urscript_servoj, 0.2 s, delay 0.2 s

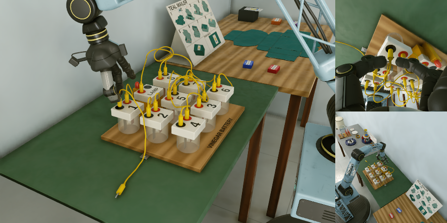R joints -9 31 5 83 -5 80 83, 711 129 139, -22 -9 -97, 37 -93 0, 17, tips 0 -21 158, 30 124 158, 0 19 160, -30 120 162. Torso joints 265. Base. Camera 215 894 598, 35 -80 -50, -92 -40 0
servoj([-0.1525, 0.5328, 0.0878, 1.4527, -0.0811, 1.3996, 1.4442])
rq_move(226)
set_thumb([0.000, -0.021, 0.158])
set_index([0.030, 0.124, 0.158])
set_middle([0.000, 0.019, 0.160])
set_ring([-0.030, 0.120, 0.162])
set_torso([0.265])
set_base([0.000, 0.000, 0.0000])

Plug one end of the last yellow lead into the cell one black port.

servoj([-0.1515, 0.5322, 0.0871, 1.4544, -0.0814, 1.3991, 1.4430])
rq_move(247)
set_thumb([0.000, -0.015, 0.158])
set_index([0.030, 0.124, 0.157])
set_middle([0.000, 0.012, 0.160])
set_ring([-0.030, 0.125, 0.156])
